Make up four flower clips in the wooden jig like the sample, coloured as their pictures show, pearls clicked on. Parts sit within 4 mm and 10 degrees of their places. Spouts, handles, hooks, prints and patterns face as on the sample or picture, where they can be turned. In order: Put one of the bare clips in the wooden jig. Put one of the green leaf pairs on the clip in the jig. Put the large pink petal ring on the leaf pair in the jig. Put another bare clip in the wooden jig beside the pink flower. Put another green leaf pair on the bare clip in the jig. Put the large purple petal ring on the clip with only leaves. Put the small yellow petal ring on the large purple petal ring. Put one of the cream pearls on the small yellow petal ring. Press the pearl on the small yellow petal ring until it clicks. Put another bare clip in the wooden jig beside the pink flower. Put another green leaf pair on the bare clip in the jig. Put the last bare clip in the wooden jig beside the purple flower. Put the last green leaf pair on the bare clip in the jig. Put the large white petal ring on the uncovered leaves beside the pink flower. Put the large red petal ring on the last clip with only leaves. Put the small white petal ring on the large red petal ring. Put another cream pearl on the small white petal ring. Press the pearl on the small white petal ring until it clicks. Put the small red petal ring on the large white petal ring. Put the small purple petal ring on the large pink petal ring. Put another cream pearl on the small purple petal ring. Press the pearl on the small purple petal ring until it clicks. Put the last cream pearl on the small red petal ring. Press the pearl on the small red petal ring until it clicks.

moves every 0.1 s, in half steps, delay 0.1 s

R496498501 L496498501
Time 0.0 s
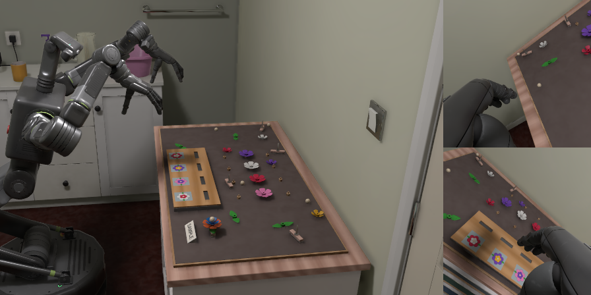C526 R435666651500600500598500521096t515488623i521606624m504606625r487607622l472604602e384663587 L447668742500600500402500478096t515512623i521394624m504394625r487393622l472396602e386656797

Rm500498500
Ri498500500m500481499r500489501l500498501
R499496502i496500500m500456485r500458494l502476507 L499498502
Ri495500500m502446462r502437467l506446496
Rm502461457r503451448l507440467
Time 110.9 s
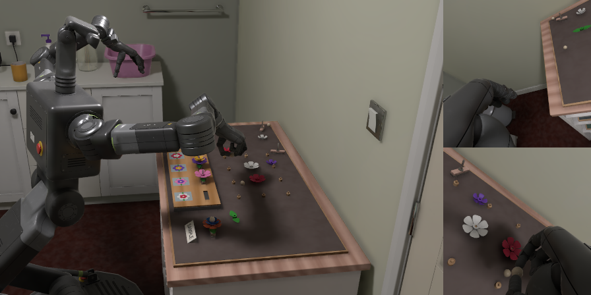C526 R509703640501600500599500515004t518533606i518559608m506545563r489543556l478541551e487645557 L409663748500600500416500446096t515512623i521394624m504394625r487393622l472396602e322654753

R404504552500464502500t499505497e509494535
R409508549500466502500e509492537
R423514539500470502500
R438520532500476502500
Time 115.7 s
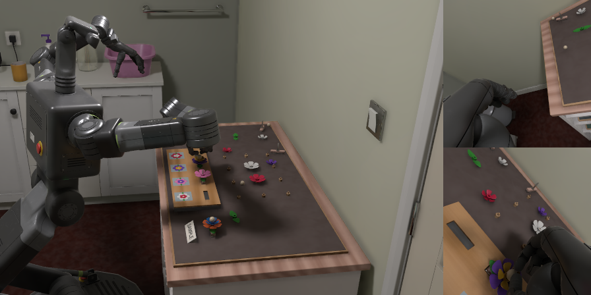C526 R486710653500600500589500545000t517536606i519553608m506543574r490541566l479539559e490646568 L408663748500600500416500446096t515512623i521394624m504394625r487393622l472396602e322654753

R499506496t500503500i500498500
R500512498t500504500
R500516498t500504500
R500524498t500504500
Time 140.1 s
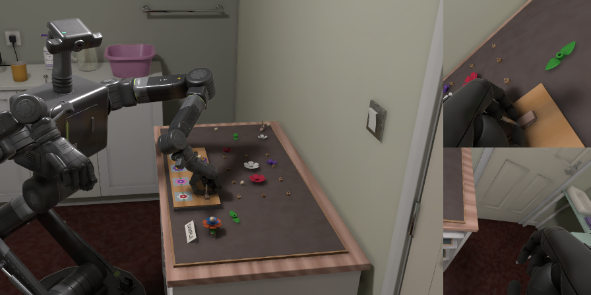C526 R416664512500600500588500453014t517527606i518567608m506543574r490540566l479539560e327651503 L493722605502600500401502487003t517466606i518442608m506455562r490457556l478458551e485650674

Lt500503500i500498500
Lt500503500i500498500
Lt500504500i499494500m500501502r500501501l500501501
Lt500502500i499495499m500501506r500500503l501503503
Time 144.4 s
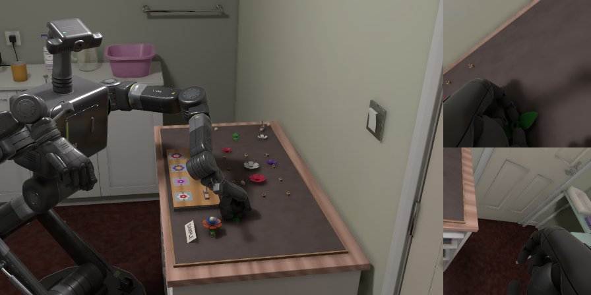C526 R416664513500600500588500453014t517527606i518567608m506543574r490540566l479539560e327651503 L516728579500600499405500469003t517467606i518442608m506456574r490460566l479461559e480658648

hold
Lm500500497r500500497
L499498502t500499500i500503499m500500497r500500497l500499498
Lm500500497r500499498
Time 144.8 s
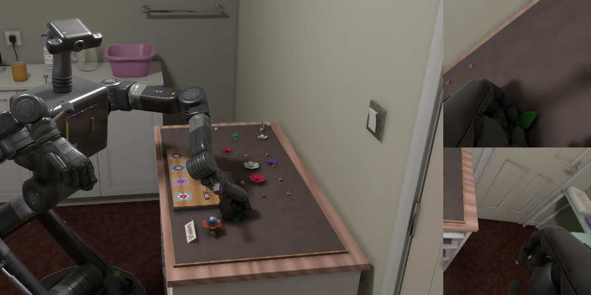C526 R416664513500600500588500453014t517527606i518567608m506543574r490540566l479539560e327651503 L516728579500600499405500469002t517466606i518442608m506456570r490460562l478460556e480658648

Lr500499498
L499496502
L499486502
L500470502
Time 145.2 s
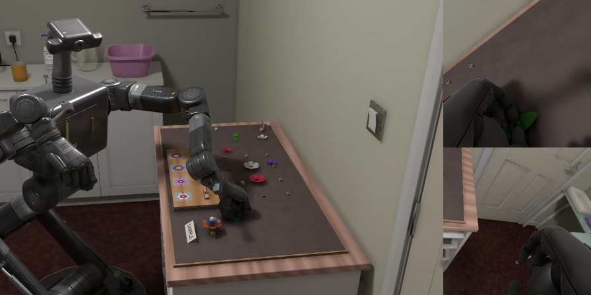C526 R416664512500600500588500453014t517527606i518567608m506543574r490540566l479539560e327651503 L516727579500600499405500469002t517466606i518442608m506456568r490459560l478460555e480658648

L500446502500502500500
L497426505500504500500
L487410515500506500500
L475404531500508500500
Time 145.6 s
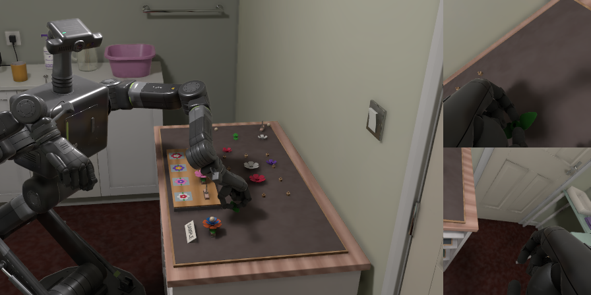C526 R416664512500600501588500453014t517527606i518567608m506543574r490540566l479539560e327651503 L515714580500600500404500471002t517466606i518442608m506456568r490459560l478460555e481651651

L454422555500508502500
L436450573502508501500
L428480583502508501500e509466578
L429496581500508500500t501498499l501500499e505476573
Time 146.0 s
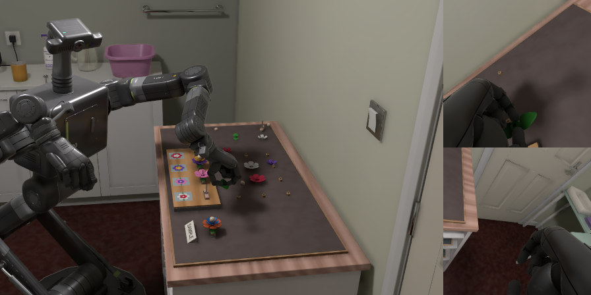C526 R416664513500600501588500453014t517527606i518567608m506543574r490540566l479539560e327651503 L504703592500600500403500477002t517466606i518442608m506456568r490459560l478460555e483642665

L439514570500506502500t501497499i501504498m500500499r500500499e505494556
L450522555500504502500i501505498m500500498r500499498l500500498
L470532536m500500498l500499498
L484526518500502500500m500500498r499499498
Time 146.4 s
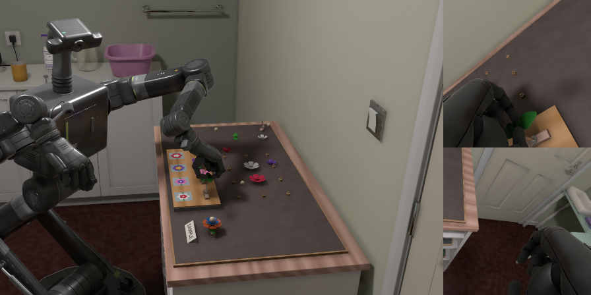C526 R416664513500600501588500453014t517527606i518567608m506543574r490540566l479539560e327651503 L494707603500600500402500480002t518466606i519442608m507456566r490458559l479459553e484642674

L494518508
hold
hold
hold
L500504502502500500500
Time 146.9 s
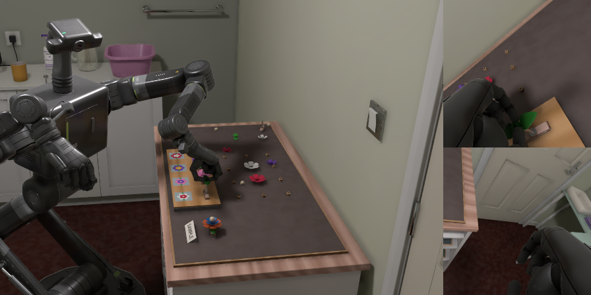C526 R416664513500600500588500453014t517527606i518567608m506543574r490540566l479539560e327651503 L493709604500600500402500481002t518466606i519442608m507456565r490458558l478459553e484643675

L500508502505500497500
L499510502507500494500
L499508502505500495500
L499508502
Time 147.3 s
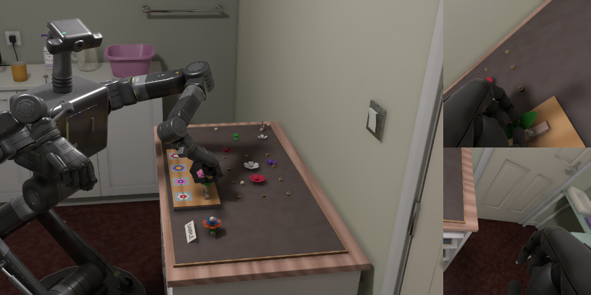C526 R416664512500600500588500453014t517527606i518567608m506543574r490540566l479539560e327651503 L493711604503600504402504481002t518466606i519442608m507456565r490458558l478459553e484643672

L499510502
L499510502
L499510502
L499510502
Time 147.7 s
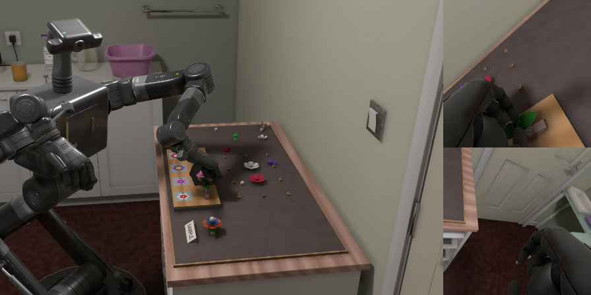C526 R416664513500600500588500453014t517527606i518567608m506543574r490540566l479539560e327651503 L493714604503600504402504481002t518466606i519442608m507456565r490458558l478459553e484644672

L499510502
L500510502
L500510502
L499512502
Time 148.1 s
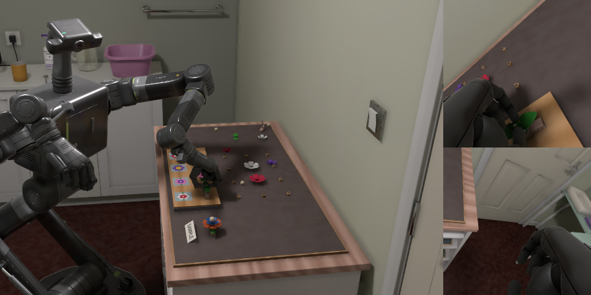C526 R416664513500600500588500453014t517527606i518567608m506543574r490540566l479539560e327651503 L493716604503600504402504481002t518466606i519442608m507456565r490458558l478459553e484646671

L499512502
L499510502
L500508502
L500510502
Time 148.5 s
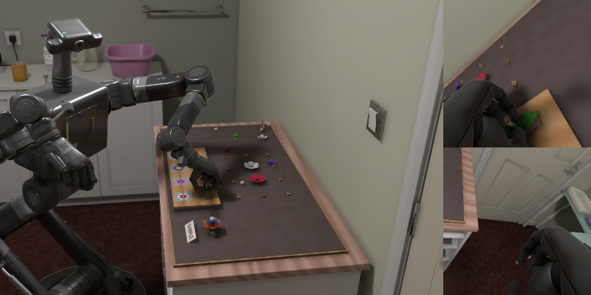C526 R416664513500600500588500453014t517527606i518567608m506543574r490540566l479539560e327651503 L493719604503600504402504481002t518466606i519442608m507456565r490458558l478459553e485647671

L499510502
L499506502
hold
hold
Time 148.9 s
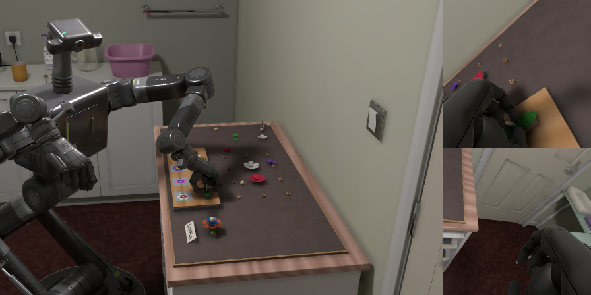C526 R416664513500600500588500453014t517527606i518567608m506543574r490540566l479539560e327651503 L493720604503600504402504481002t518466606i519442608m507456565r490458558l478459553e485648671

Lt500498499i501502499
L499498502t500501500i500501500
Li500499500
Lt500502500i499498500
Lt500502500i500497500
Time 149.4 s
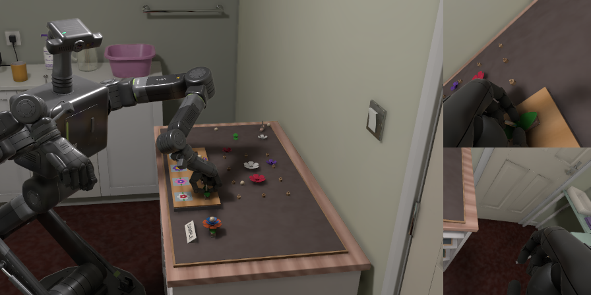C526 R416664512500600500588500453014t517527606i518567608m506543574r490540566l479539560e327651503 L493720604503600504402504481004t518468606i518441608m507456565r490458558l478459553e485648671

Lt500503500i500497500
Lt500503500i500495500m500500503r500501502l500501502
Lt500501500m500500506r500502504l500501504
L500490502t500502500i499496499m500500506r501503504
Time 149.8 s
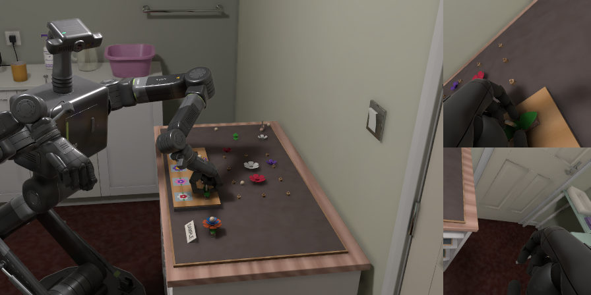C526 R416664513500600500588500453014t517527606i518567608m506543574r490540566l479539560e327651503 L493720604503600504402504481010t518471606i518436608m507456568r490459560l478460555e485648671

L500476502m500500505r500502503l500500503
L504456507m500500503r500500502
L508440517500504500500m500500502r500500502l500500502
L522432538500508500500t499500500r500500502
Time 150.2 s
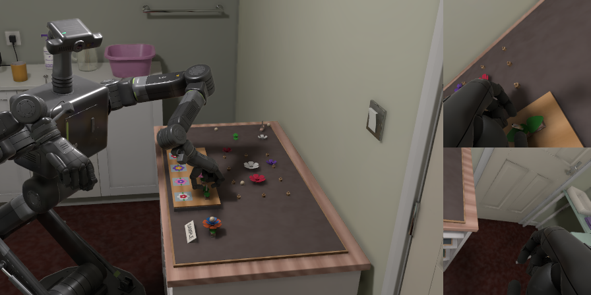C526 R416664512500600501588500453014t517527606i518567608m506543574r490540566l479539560e327651503 L494713605503600504402504482013t518473606i517434607m507456573r490461563l478460558e484644673

L538438563500510500500r500500502
L551452584498512500500m500500501r500499502l501501501
L558470595498512500500l501501501
L559484599499512502500
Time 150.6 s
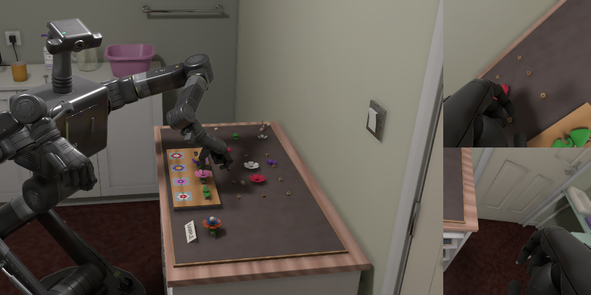C526 R416664513500600500588500453014t517527606i518567608m506543574r490540566l479539560e327651503 L503703620503600503401503489013t517472606i517434607m507456574r490460566l479461559e482641694

L561492600500512502500e470512614
L561494598500514500500
L561492600500514500500
L559492597498512500500
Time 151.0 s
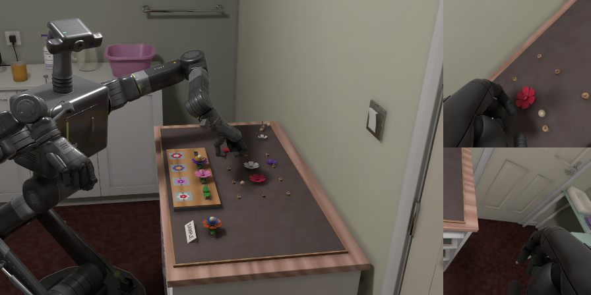C526 R416664513500600501588500453014t517527606i518567608m506543574r490540566l479539560e327651503 L515702639502600503400502499013t517472606i517434607m507456574r490460566l479461559e475645716

L558492595498510500500
L551494582500510500500
L544494570500510500500
L534496554
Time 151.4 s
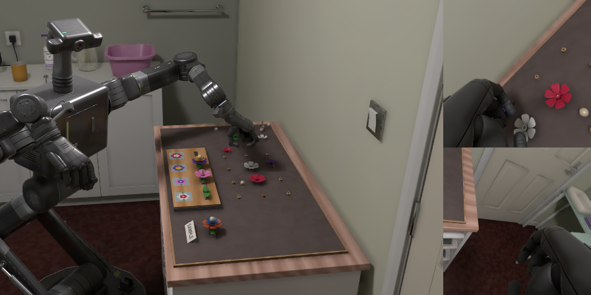C526 R416664513500600500588500453014t517527606i518567608m506543574r490540566l479539560e327651503 L526701656501600502400501506013t517472606i517434607m507456574r490460566l479461559e468650729

L524496541500504500500
L514496525
hold
hold
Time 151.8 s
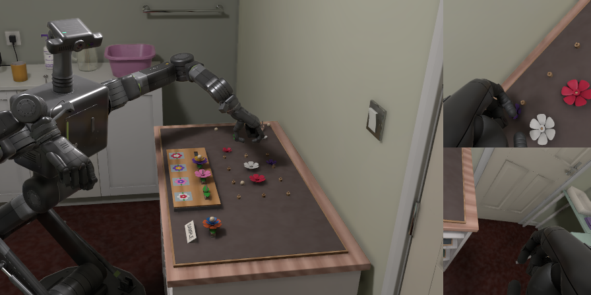C526 R416664513500600500588500453014t517527606i518567608m506543574r490540566l479539560e327651503 L529701662501600502400501508013t517472606i517434607m507456574r490460566l479461559e465651732

hold
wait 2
L500500498
hold
L498500499
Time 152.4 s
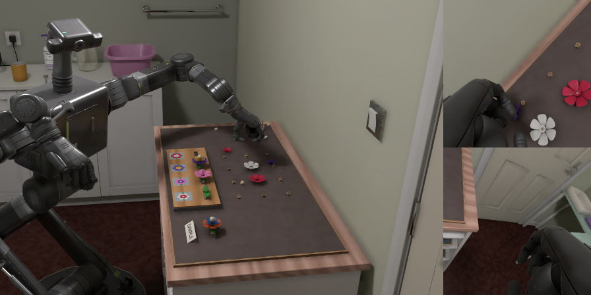C526 R416664513500600500588500453014t517527606i518567608m506543574r490540566l479539560e327651503 L529701661501600502400501508013t517472606i517434607m507456574r490460566l479461559e466651732

hold
L498498500
hold
B499501500
B495506500
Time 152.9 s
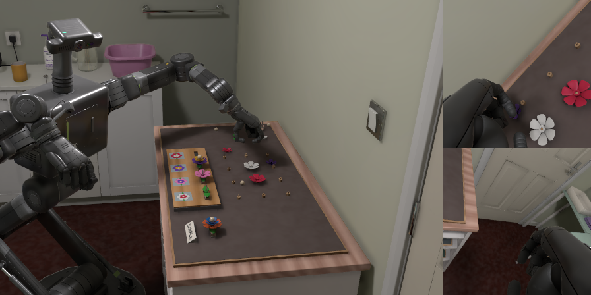C526 R416664513500600500588500453014t517527606i518567608m506543574r490540566l479539560e327651503 L529701661501600502400501508013t517472606i517434607m507456574r490460566l479461559e466651732

B488516501
B479529502
B472539503
B467546503
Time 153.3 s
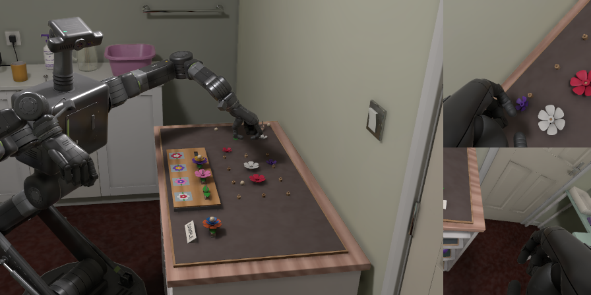C526 R415664525500600501589500454014t517527606i518567608m506543574r490540566l479539560e326651515 L527701674501600502400501507013t517472606i517434607m507456574r490460566l479461559e463652746

B464550503
B463550502
B465546502
B470540503
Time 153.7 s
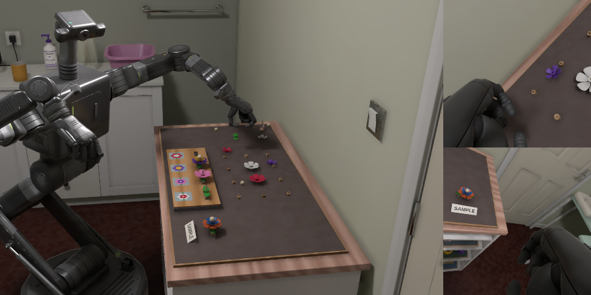C526 R412664552500600500589500454014t517527606i518567608m506543574r490540566l479539560e323651540 L523701702501600502400501506013t517472606i517434607m507456574r490460566l479461559e459651771

B477532503
B485521501
B494509500
hold
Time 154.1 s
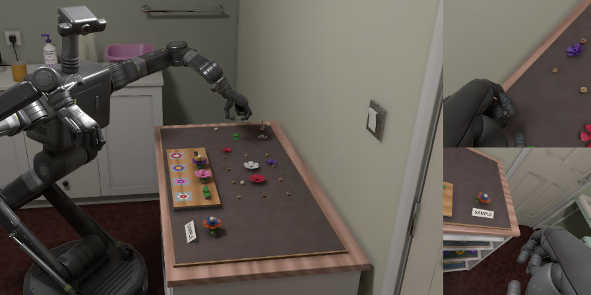C526 R410664565500600500589500455014t517527606i518567608m506543574r490540566l479539560e322652552 L521701715502600501400501506013t517472606i517434607m507456574r490460566l479461559e456651784

hold
hold
hold
hold
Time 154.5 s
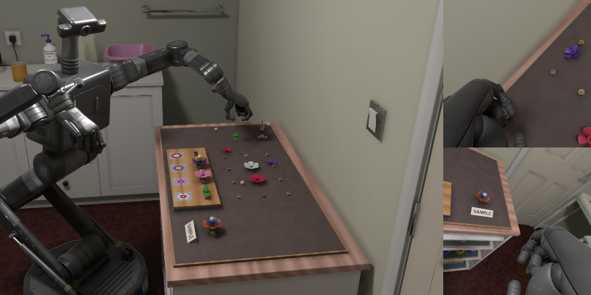C526 R411664563500600501589500455014t517527606i518567608m506543574r490540566l479539560e322651551 L521701713501600502400501506013t517472606i517434607m507456574r490460566l479461559e456651783

hold
hold
hold
L507498511
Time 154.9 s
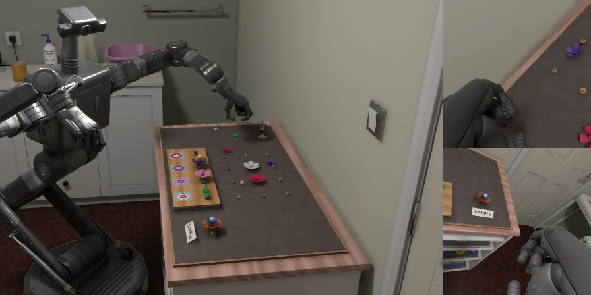C526 R411664563500600500589500455014t517527606i518567608m506543574r490540566l479539560e322651551 L521701713501600502400501506013t517472606i517434607m507456574r490460566l479461559e456651783

L514500525
L527500543500502500500
L536502555500506500500
L546502571498510500500
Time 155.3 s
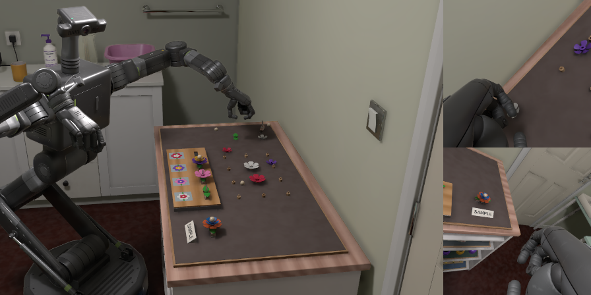C526 R411664563500600500589500455014t517527606i518567608m506543574r490540566l479539560e322651551 L526701721501600502400501508013t517472606i517434607m507456574r490460566l479461559e454653786

L553504584498512500500
L559506589498514500500
L559508589500514500500
L555516583500512500500
